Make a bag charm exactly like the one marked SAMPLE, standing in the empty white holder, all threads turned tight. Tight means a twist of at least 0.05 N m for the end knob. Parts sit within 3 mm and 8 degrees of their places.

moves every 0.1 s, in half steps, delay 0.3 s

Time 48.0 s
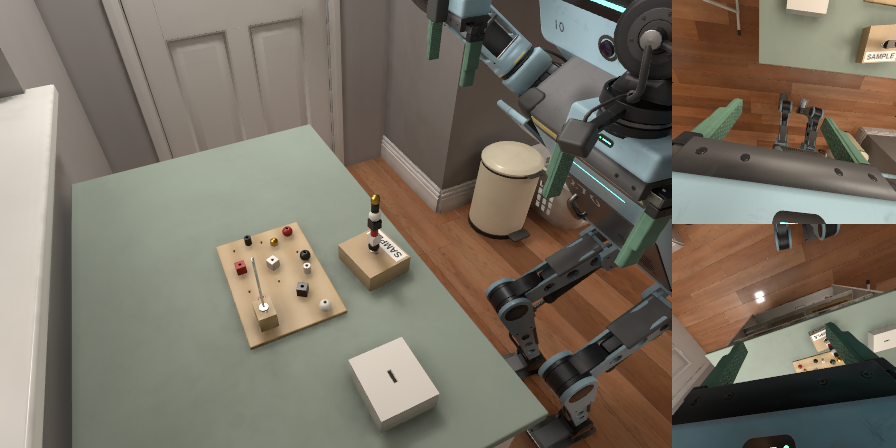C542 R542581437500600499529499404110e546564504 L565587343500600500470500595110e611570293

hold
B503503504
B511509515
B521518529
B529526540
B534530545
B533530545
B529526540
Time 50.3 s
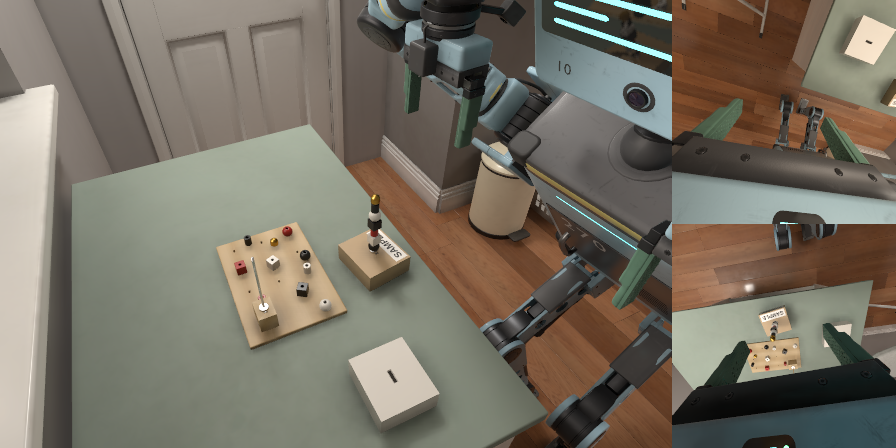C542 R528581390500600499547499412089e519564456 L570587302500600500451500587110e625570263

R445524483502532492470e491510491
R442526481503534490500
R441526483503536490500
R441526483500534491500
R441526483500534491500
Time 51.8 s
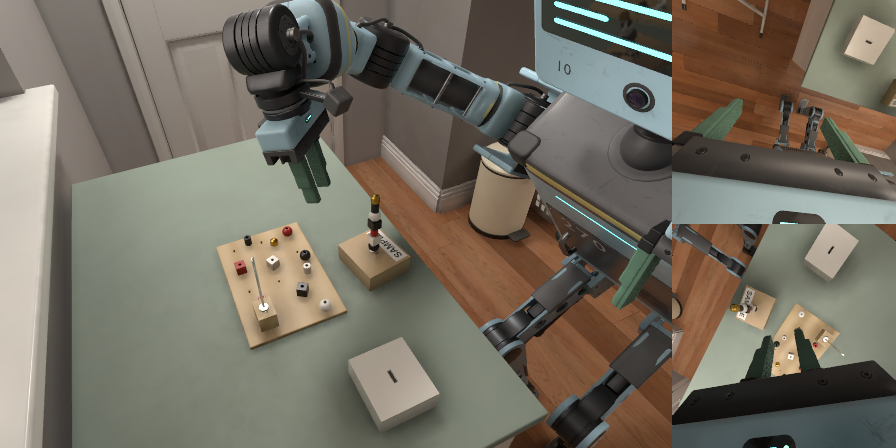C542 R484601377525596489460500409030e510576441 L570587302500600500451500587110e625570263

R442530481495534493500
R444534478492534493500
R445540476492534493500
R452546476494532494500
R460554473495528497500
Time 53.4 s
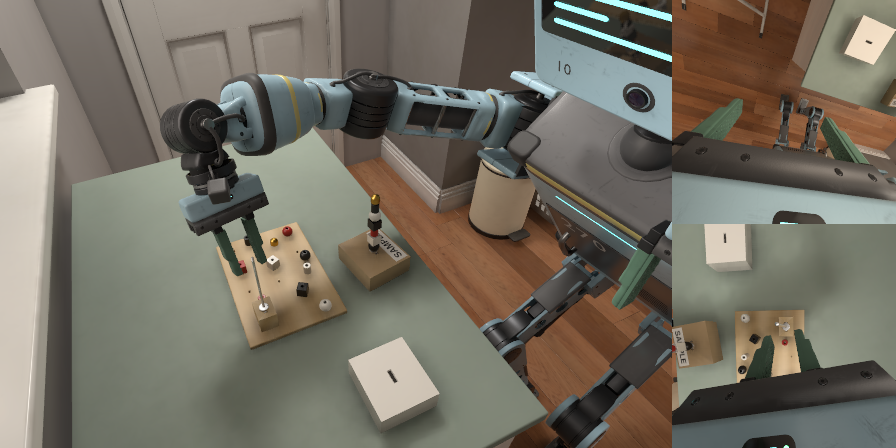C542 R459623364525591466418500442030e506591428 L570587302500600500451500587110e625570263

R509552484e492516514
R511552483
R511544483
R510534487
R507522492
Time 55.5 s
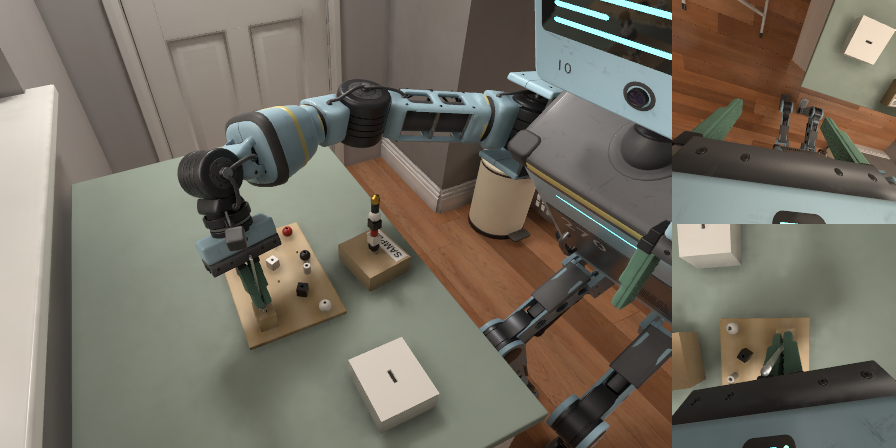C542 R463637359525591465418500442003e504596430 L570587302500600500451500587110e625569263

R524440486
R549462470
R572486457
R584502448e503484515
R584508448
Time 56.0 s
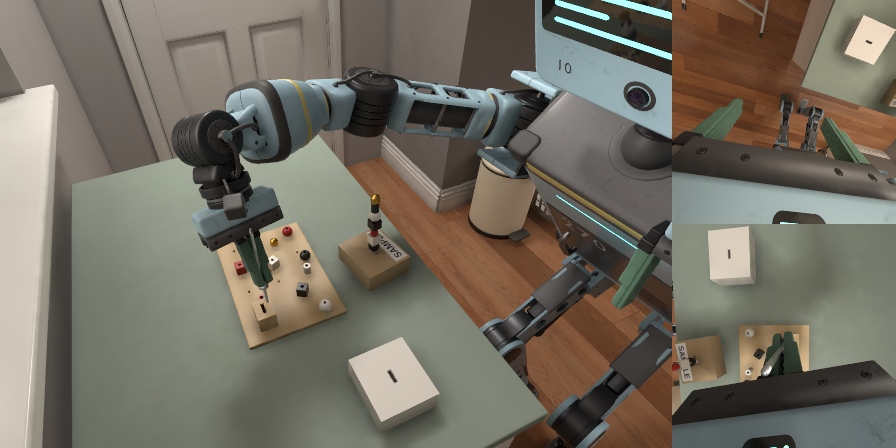C542 R466623357524591465418500442003e506590428 L570587302500600500451500587110e625569263

R587510446500498500500
R586510447
R585508449
R580508451
R572510457
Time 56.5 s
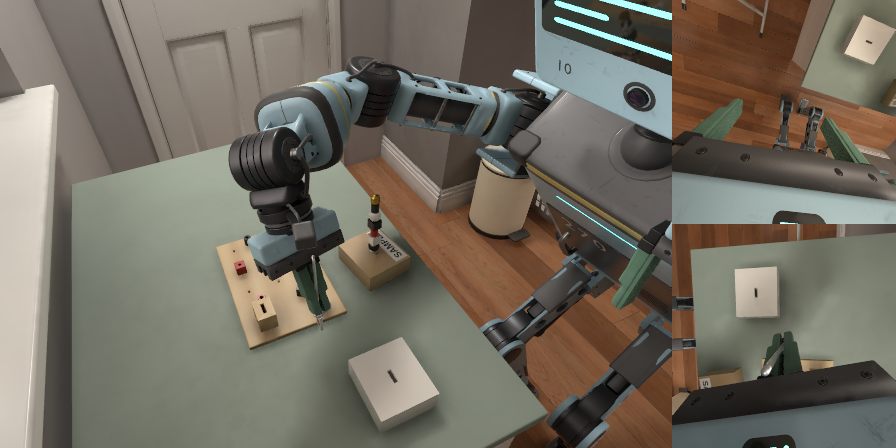C542 R489624343524591466419500442003e507587430 L570587302500600500451500587110e625570263

R563512462e508492477
R550516468498498499500e506496481
R535518478e503502483
R517514489e501502494
R506508497
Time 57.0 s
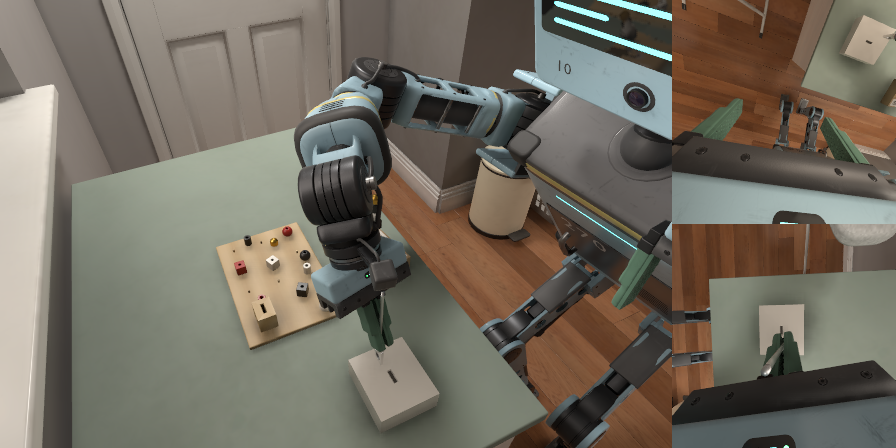C542 R508627330524591466419500442003e509585425 L570587302500600500451500587110e625570263

R500504500
R500504500
hold
R499502502
hold
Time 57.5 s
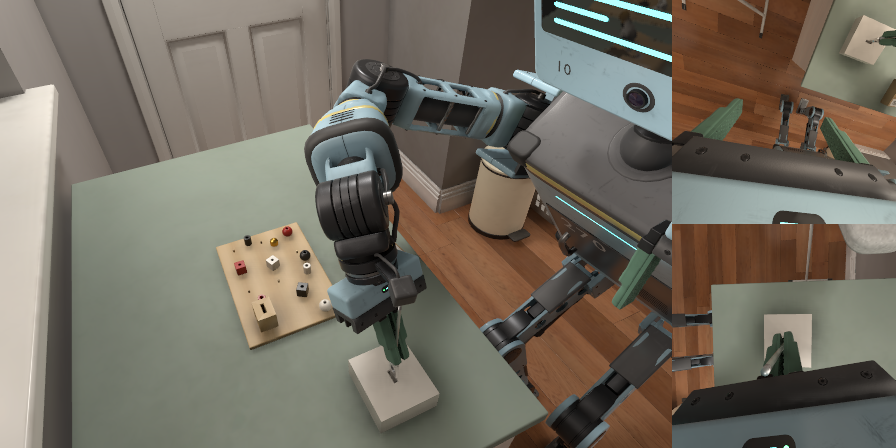C542 R512630328525591466419500441003e509585423 L570587302500600500451500587110e625570263

hold
hold
R500504500
R499508502
R498512503
R500510504
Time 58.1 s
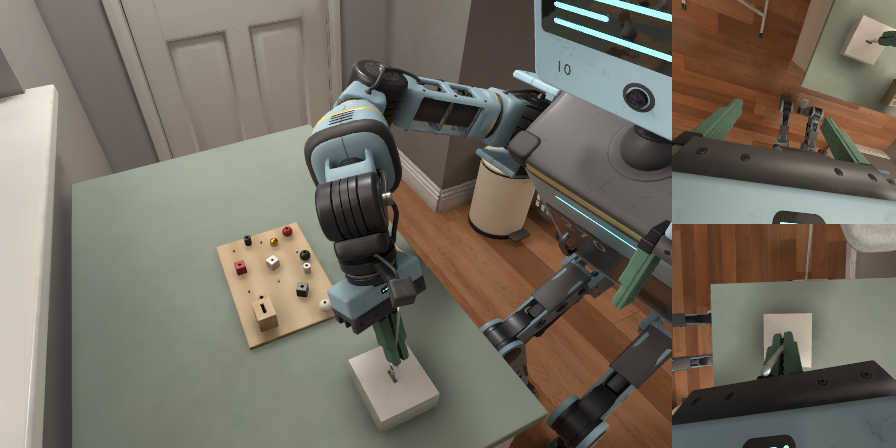C542 R512630328525591466419500441003e509585423 L570587302500600500451500587110e625570263

R501510503
R500508500
R501510498
R501508498
R500506500
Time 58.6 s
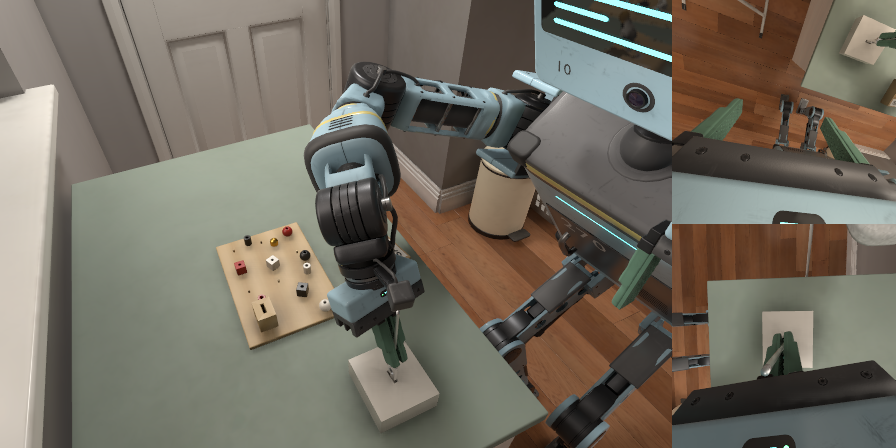C542 R512633329525591466419500441003e508587424 L570587302500600500451500587110e625570263

hold
hold
hold
R500508500
R500516500
R500524500
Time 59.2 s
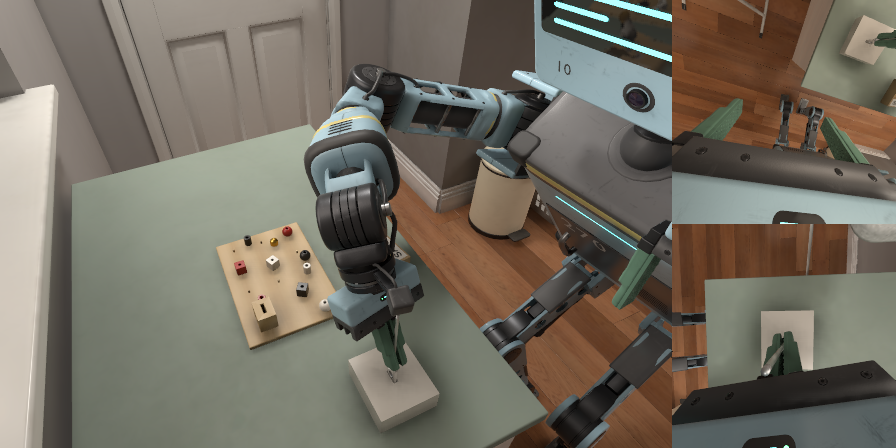C542 R512635329525591466419500441003e508588424 L570587302500600500451500587110e625570263

R500526500
R500520500
R500512500
R500506500
R500504500502500501525
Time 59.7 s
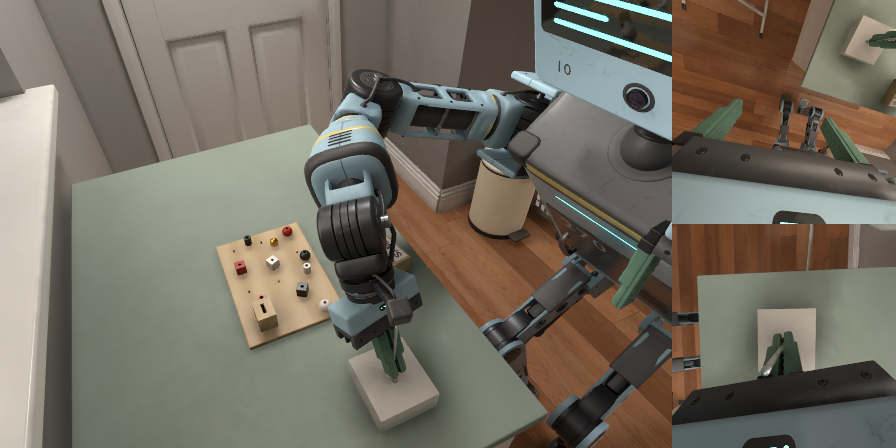C542 R512640329525591466419500441003e507590424 L570587302500600500451500587110e625570263

hold
R500500500500500500500
hold
hold
hold
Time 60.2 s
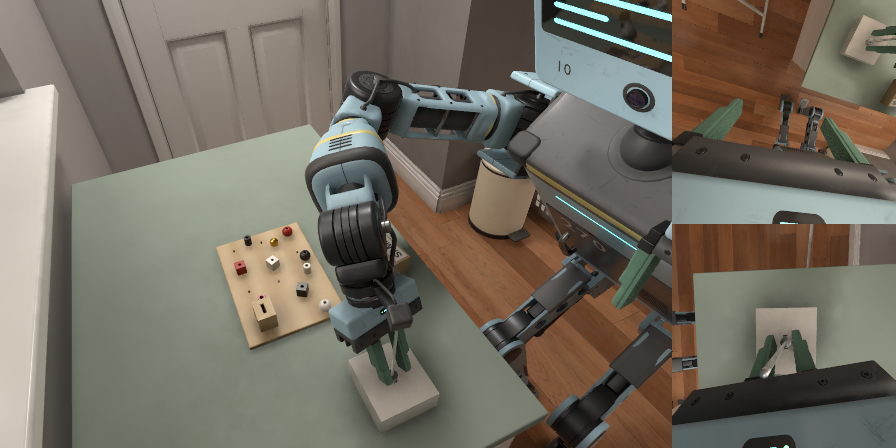C542 R512641329525591466419500441028e507590423 L570587302500600500451500587110e625570263

R493498512
R483494527
R467490551
R456488572
R450490586500502500500e492498580
R449492593e496498582
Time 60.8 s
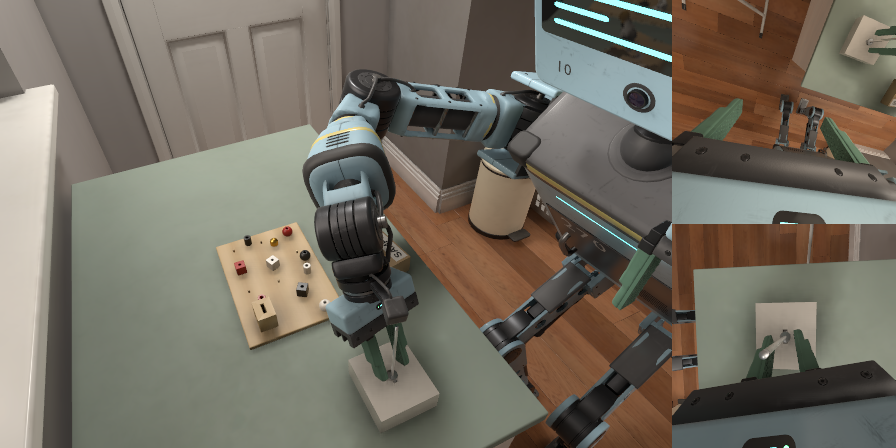C542 R510641332525591466419500441028e507591426 L570587302500600500451500587110e625570263

R450494594e499502580
R450496594501500498503
R449498593
R449496593
R450498594502502501500
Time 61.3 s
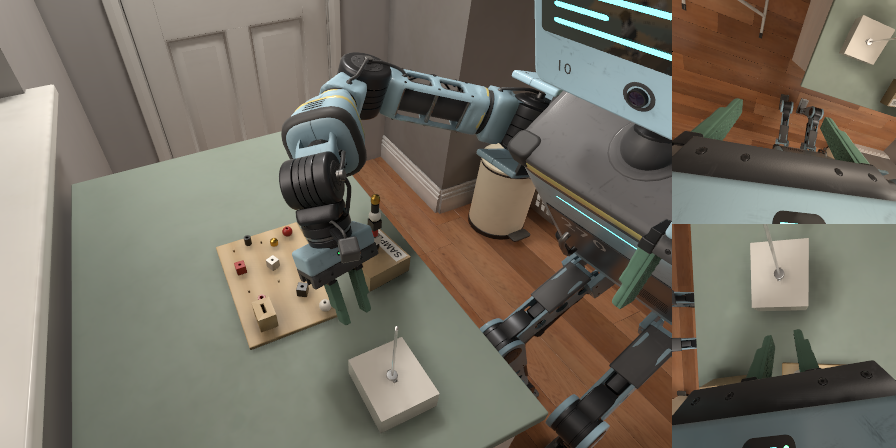C542 R498638354524591465419499442028e505591447 L570587302500600500451499587110e625570263

R453498588e514504561
R456500583
R461504574
R469512560
R477518542
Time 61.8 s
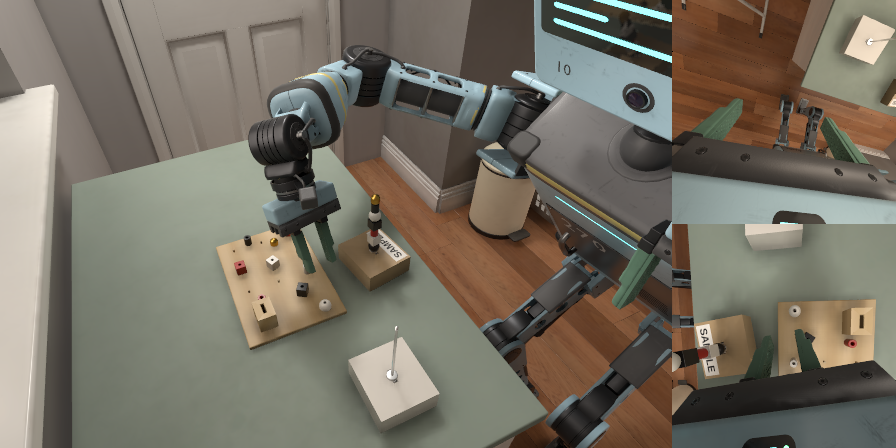C542 R483637381524591465418500443031e508594468 L570587303500600500451500587110e625570263

R488518521500502500500
R496512507
R500506500
hold
hold
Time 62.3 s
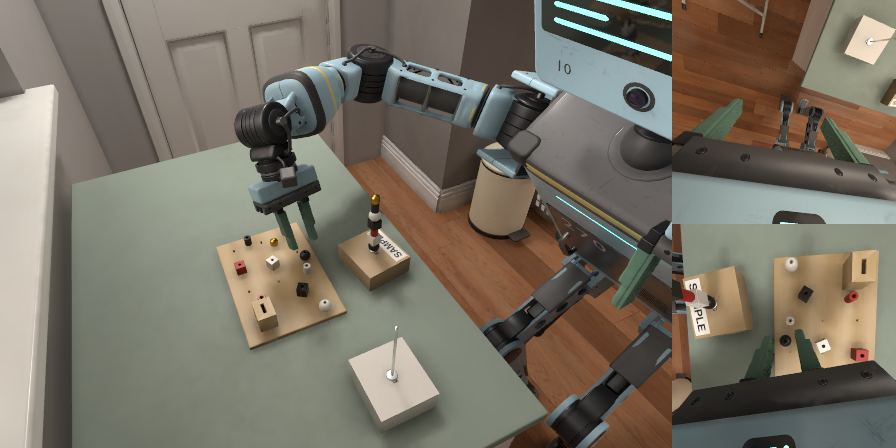C542 R477640393524591465418500443031e509597473 L570587302500600500451500587110e625570263

hold
R503510499
R503520499
R502530501
R502534501
R500528500
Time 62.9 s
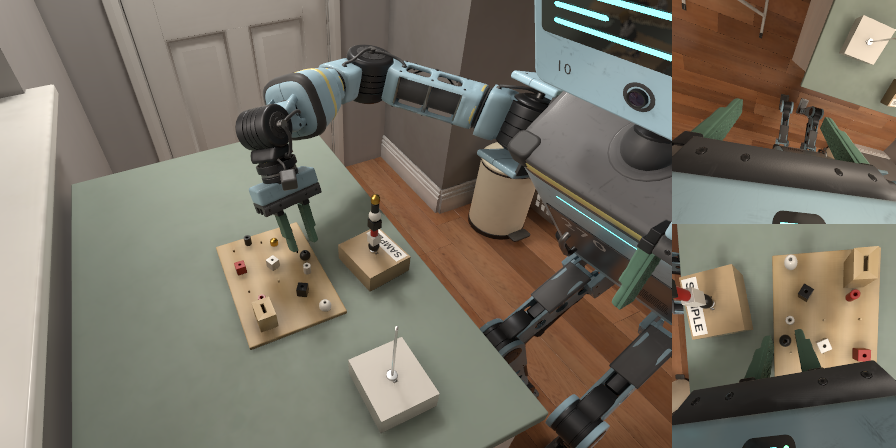C542 R477642393524591465418500443031e509598474 L570587302500600500451500587110e625570263

R500520500e499502502
R500510500e500496500
R500504500
hold
hold
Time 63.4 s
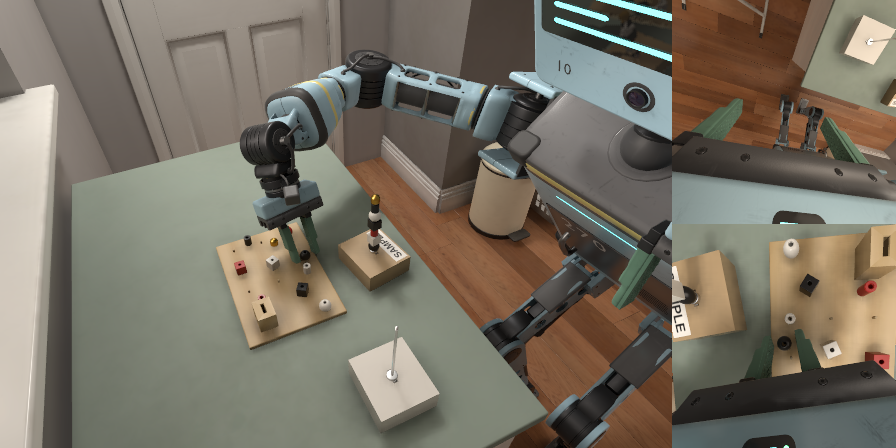C542 R478650393524591465418500443031e509600474 L570587302500600500451500587110e625569263

R500500500500498500469
hold
R500500500500500500500
hold
hold
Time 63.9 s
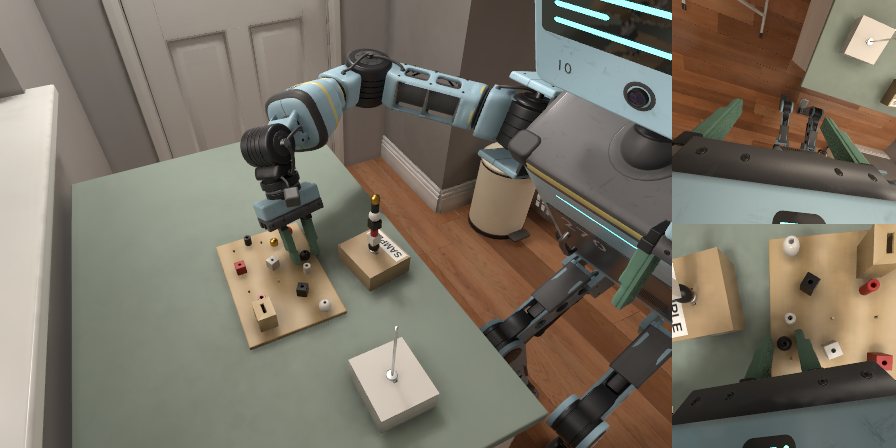C542 R478650393524591465418500443021e509600474 L570587302500600500451500587110e625569263

hold
R501484498
R503468495
R512448479500502500500
R521438459
R533438436500504500500
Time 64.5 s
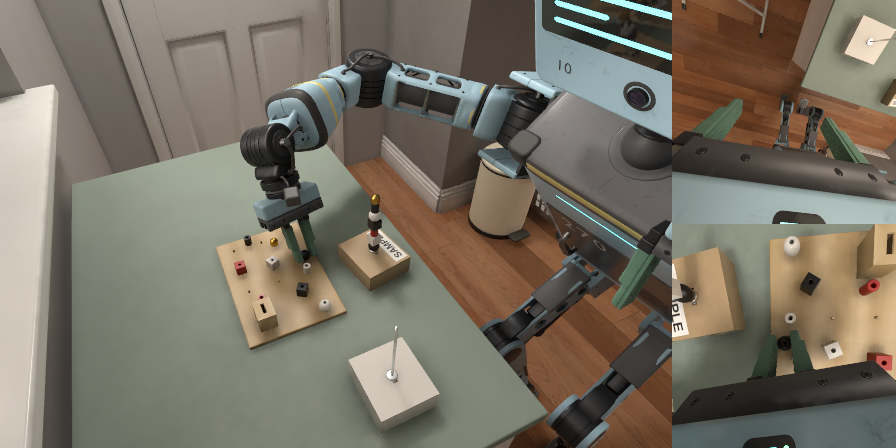C542 R478648393524591465418500443019e509599474 L570587302500600500451500587110e625569263

R542450420500506500500e492464452
R548454414500506500500
R549454413500506500500
R547454412500506500500
R546454413498506499500
